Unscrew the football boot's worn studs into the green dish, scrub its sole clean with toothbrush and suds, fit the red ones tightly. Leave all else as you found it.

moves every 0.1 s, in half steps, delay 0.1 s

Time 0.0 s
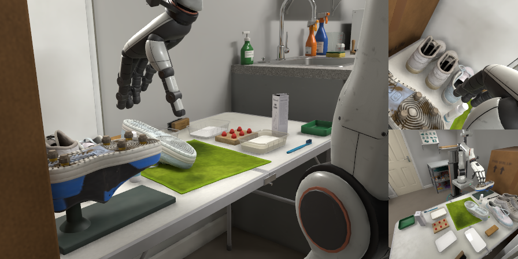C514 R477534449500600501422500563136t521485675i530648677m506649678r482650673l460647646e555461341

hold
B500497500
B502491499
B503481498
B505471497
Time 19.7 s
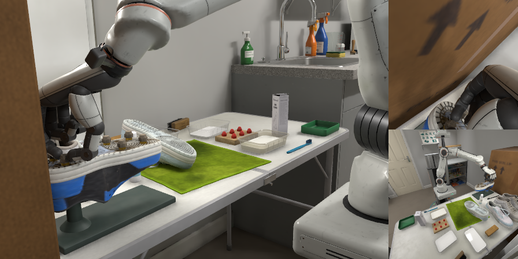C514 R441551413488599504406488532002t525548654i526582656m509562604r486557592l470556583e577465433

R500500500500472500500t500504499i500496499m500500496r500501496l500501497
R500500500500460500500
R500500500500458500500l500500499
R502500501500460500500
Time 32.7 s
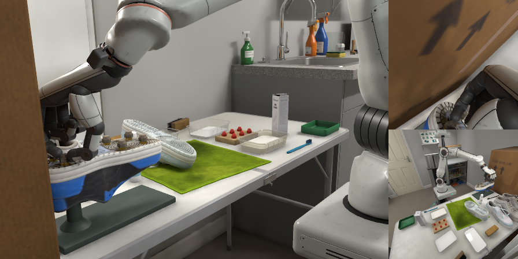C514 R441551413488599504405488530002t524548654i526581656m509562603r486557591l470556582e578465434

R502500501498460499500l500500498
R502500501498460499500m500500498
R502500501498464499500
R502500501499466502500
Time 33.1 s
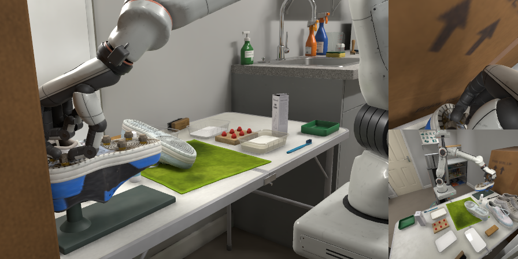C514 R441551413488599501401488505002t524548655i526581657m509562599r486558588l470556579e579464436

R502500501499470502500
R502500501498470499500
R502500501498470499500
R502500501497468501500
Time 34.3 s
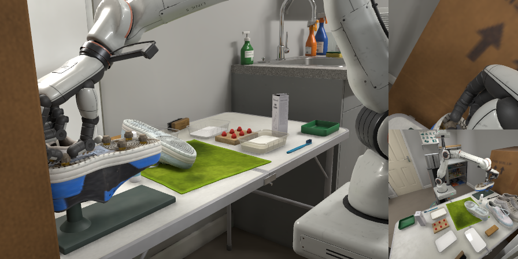C514 R441551412492599492438488423002t524548655i526580657m509562598r486558587l470556579e563470443

R501498498498426496500i501495498m500500498r499501497
R501498498498430496500t501508497i501494498m500500497l501501498
R501500498498436496500t501509496i501494497m500501497r500501498l501501498
R501500498499444497500i501493497m500501497r500501498
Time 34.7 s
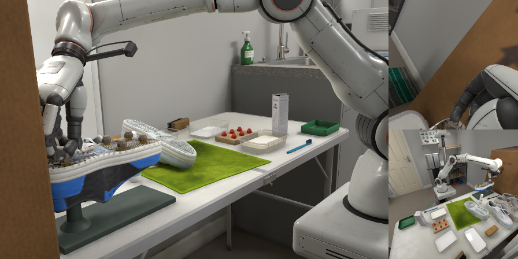C514 R441551411497599489488488401002t525548655i526580657m509562595r486559585l469558577e544484445

R501500498499460497500t500510495i501492496r500501497l500500498
Rm500500498r500501497l500500498
hold
Rt500511495m500500498r500501498l500501498
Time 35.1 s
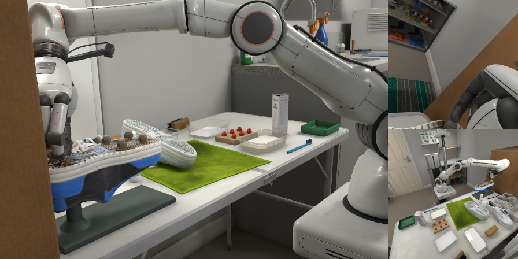C514 R441551411501599488517488402002t525548655i526580657m509563592r486560581l469558574e532497445

R503500499501500498500
R503498499t500506498i501496498l501500500
Rt501500500i500499500m500500501r500500501l500499501
R502494501501512498500t500499500i500501500
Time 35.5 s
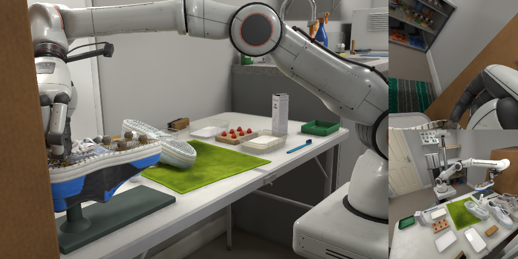C514 R441551411502599488517488402002t525548655i526580657m510563590r486561580l469559573e532497445

R502492501501532498500t500498500i500502500
R503490502502548501500t500497500i500503500
R505490503502560501500t500496500i499506500m500499502r500499502l501500502
R505492503501568503500i499506500m500499507r500497505l501498505
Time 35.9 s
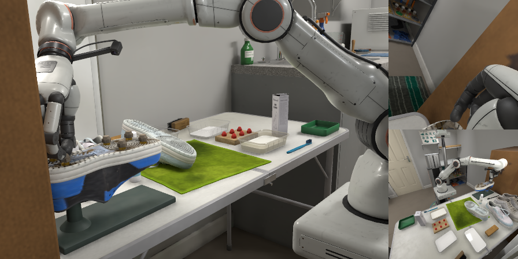C514 R440551411500599488497488401005t525546655i526582657m509563591r486560581l468558573e539488445

R505494503501572503500t499500500m499500509r500496505l501499504
R505494503501574503500m499500509r500499508
R505496503501574503500m500500503r500500506l501500502
R508496502502572504500t500501499m500500503r500501505l500500502
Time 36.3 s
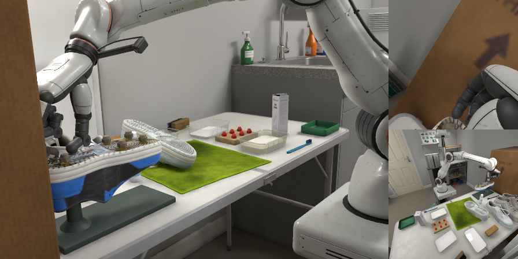C514 R440550412495599490447489416010t524544655i525588657m509562601r486557588l469557578e558473444

R508498502502566504500i500500499m500500503r500500503l500500502
R506496501502556504500t500501500l500500502
R504496500503548502500m500500502l501500502
R503496499503544502500l501500502
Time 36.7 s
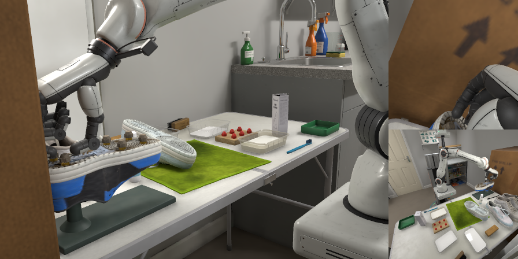C514 R441550412491599493414488450009t524545654i525588657m509562604r486557593l469557581e573466441

R503498499502540501500l500500502
R504498500502536501500l500499502
R503498499503534502500
R503500499503532502500l501499501
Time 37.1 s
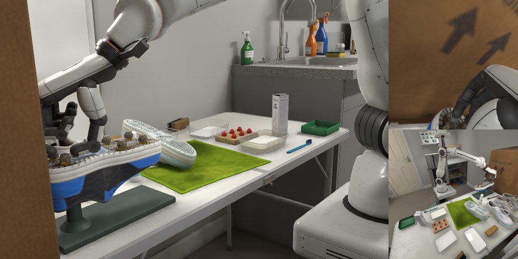C514 R441550413489599497402489482008t524545655i525589656m509562605r486557593l469556584e579464438

R503502499502534501500
R503504502502538501500
R502504501502540501500
R503502499503542499500
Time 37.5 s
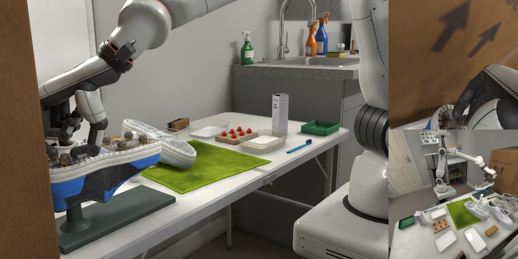C514 R441551413488599500401488508008t524545655i525589656m509562605r486557593l470555584e579464436

R503500499503532499500
hold
R501496503502504501500
hold
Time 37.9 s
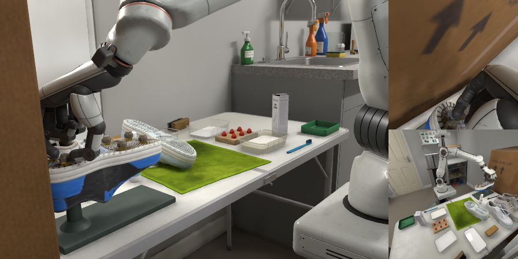C514 R441551412489599503404488526008t524545655i525589656m509562605r486557593l470555584e578464434

hold
hold
Rt500505500i500495500
hold
Ri501495500
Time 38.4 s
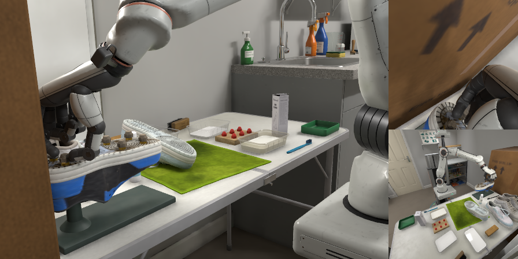C514 R441551413488599503404488526005t524548655i525586657m509562605r486557593l470555584e578464434

Rt500498499i501495500
Ri501495500
Rt500499500i500499500
Rt500504499i500497498m500500499r500500499l500500499
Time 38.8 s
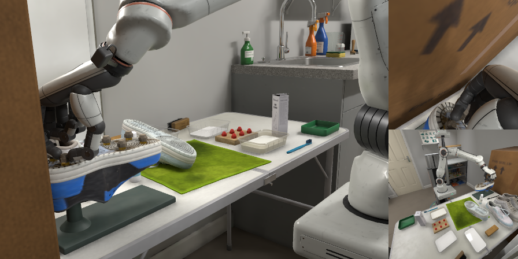C514 R441551413488599503404488526003t524547654i526582657m509562605r486557593l470555584e578464434

R503500499m500500496r500501497l500501497
Rt500505498i500496498r500500496
Rt501504499m500500496r500500496l500501497
R502500501500488500500m500500497r499501497l500500498
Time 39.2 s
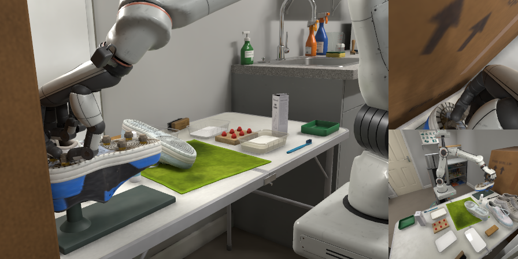C514 R441551413488599503404488526002t524548654i526581656m509562601r486557589l470557581e578464434

R502500501500472500500m500500497l501500498
R500500500500464500500
R500500500500462500500
R500500500497464501500
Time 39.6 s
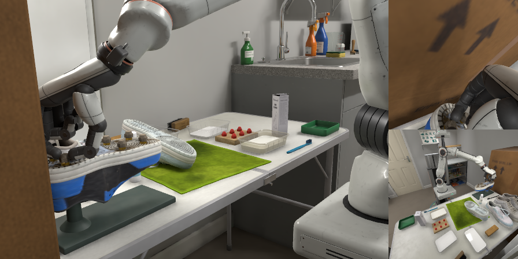C514 R441551413488599501401488503002t524548655i526581656m509562598r486558588l470557579e579464436

R502500501497468501500
R502500501499470502500
R500500500500470500500
R500500500498470499500
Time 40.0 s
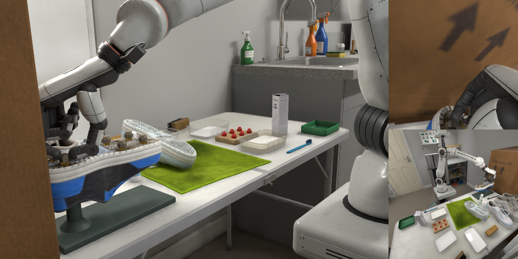C514 R441551413488599499402488482002t524548655i526581656m509562598r486558588l470557579e579464438

R500500500497470501500
R500500500497466501500
R501500498498462499500
R501500498498456499500
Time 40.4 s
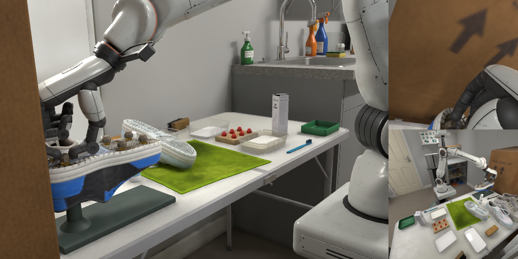C514 R441551413489599496410488458002t524548655i526581656m509562598r486558588l470557579e576465439

R501498498497450501500t501505498m500500499r500500499l500500499
R501498498497440501500
R498498499498434499500m500500499r500501498l500500498
R498498499498428499500t502506497i501496498m500501498r500501498l501501498
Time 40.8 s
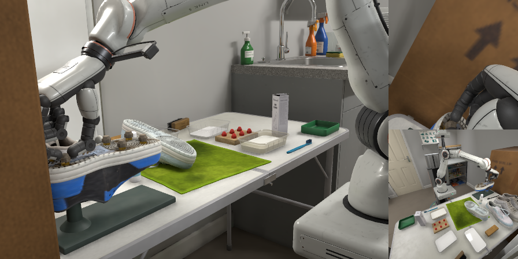C514 R441551412491599492434488426002t524548655i526581656m509562597r486558587l469557578e567468442

R499498497498424499500t502507497i501496498m500501498r500501498
R499498497497428498500t501508496i501495498m500501497r500501498l501501498
R501498498498432496500t501509496r500501497
R501498498499436497500m500500498l500501498
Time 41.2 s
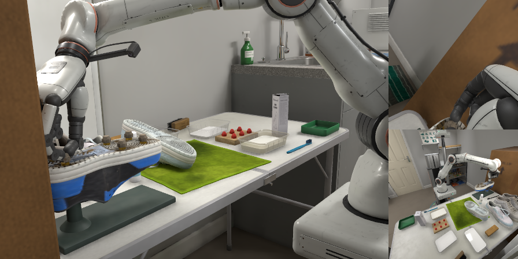C514 R440551411496599488482488402002t525548655i526580656m509563594r486559584l470558576e549480445

R501498498499446497500t501511496i501493497m500500498r499501498
R502498497500462496500t501511495m500500497r499501498l500501498
Ri501492496r500501498
Rm500501498r500501498
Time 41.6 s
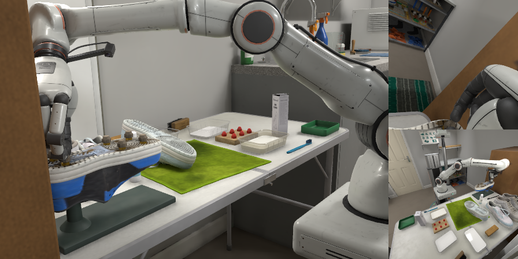C514 R440551411501599488517488402002t525548655i526580657m509563591r486560581l469559573e532497445

hold
hold
R503498499t501506497i501496498
R503496499500504500500t500501500i500499500m500499500
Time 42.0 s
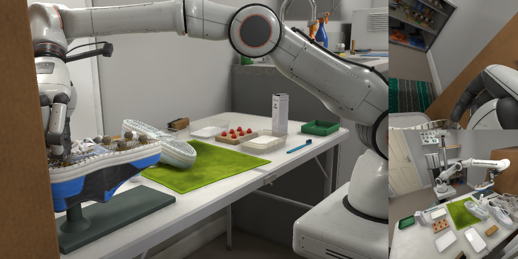C514 R440551411502599488517488402002t525548655i526580657m509564590r486561580l469559573e532498445

R503492502500522500500t500499500i500501500
R503488502501546498500t500498500i500502500
R503488502502562501500t500497500i500503500
R505492503502568501500t500496500i499507500m500499505r500499502l500499502
